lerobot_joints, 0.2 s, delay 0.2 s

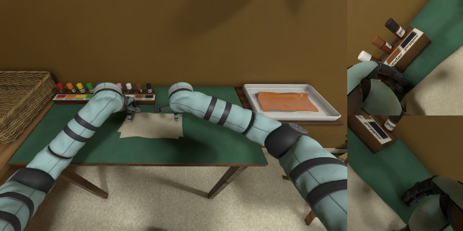R joints 79 27 -58 85 63 -99 98, 624 -10 13, 0 0 -100, 100 0 0, 53, tips 12 7 105, 18 72 105, 4 72 105. L joints 53 35 -24 100 59 -106 73, 618 180 16, 0 0 -100, -100 0 0, 53, tips 13 -6 104, 18 -72 106, 3 -72 105. Torso joints 146. Base. Head 0 34. Camera 217 1 470, 65 0 -76, 0 -100 0
{"right_j1.pos": 78.7, "right_j2.pos": 27.3, "right_j3.pos": -57.6, "right_j4.pos": 84.7, "right_j5.pos": 62.9, "right_j6.pos": -98.7, "right_j7.pos": 98.2, "right_grip.pos": 66, "right_thumb_x.pos": 12.4, "right_thumb_y.pos": 6.7, "right_thumb_z.pos": 104.7, "right_index_x.pos": 17.7, "right_index_y.pos": 72.2, "right_index_z.pos": 105.5, "right_middle_x.pos": 3.6, "right_middle_y.pos": 72.2, "right_middle_z.pos": 105.1, "left_j1.pos": 53.0, "left_j2.pos": 35.2, "left_j3.pos": -24.0, "left_j4.pos": 99.6, "left_j5.pos": 59.0, "left_j6.pos": -105.7, "left_j7.pos": 72.7, "left_grip.pos": 66, "left_thumb_x.pos": 12.8, "left_thumb_y.pos": -6.3, "left_thumb_z.pos": 104.2, "left_index_x.pos": 18.1, "left_index_y.pos": -72.4, "left_index_z.pos": 105.6, "left_middle_x.pos": 3.4, "left_middle_y.pos": -71.8, "left_middle_z.pos": 105.3, "t1.pos": 145.8, "forward.pos": 0.0, "left.pos": 0.0, "turn_left.pos": 0.0, "pan.pos": 0.1, "tilt.pos": 34.3}

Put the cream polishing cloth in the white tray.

{"right_j1.pos": 78.3, "right_j2.pos": 27.0, "right_j3.pos": -57.9, "right_j4.pos": 83.9, "right_j5.pos": 62.1, "right_j6.pos": -97.6, "right_j7.pos": 97.6, "right_grip.pos": 66, "right_thumb_x.pos": 12.4, "right_thumb_y.pos": 6.3, "right_thumb_z.pos": 104.1, "right_index_x.pos": 17.6, "right_index_y.pos": 72.4, "right_index_z.pos": 105.3, "right_middle_x.pos": 3.7, "right_middle_y.pos": 72.3, "right_middle_z.pos": 105.1, "left_j1.pos": 52.8, "left_j2.pos": 35.0, "left_j3.pos": -24.2, "left_j4.pos": 99.1, "left_j5.pos": 58.4, "left_j6.pos": -104.9, "left_j7.pos": 72.3, "left_grip.pos": 66, "left_thumb_x.pos": 12.8, "left_thumb_y.pos": -5.8, "left_thumb_z.pos": 104.1, "left_index_x.pos": 17.5, "left_index_y.pos": -72.2, "left_index_z.pos": 106.4, "left_middle_x.pos": 3.5, "left_middle_y.pos": -71.9, "left_middle_z.pos": 105.2, "t1.pos": 145.5, "forward.pos": 0.0, "left.pos": 0.1, "turn_left.pos": 0.0, "pan.pos": 0.1, "tilt.pos": 34.3}
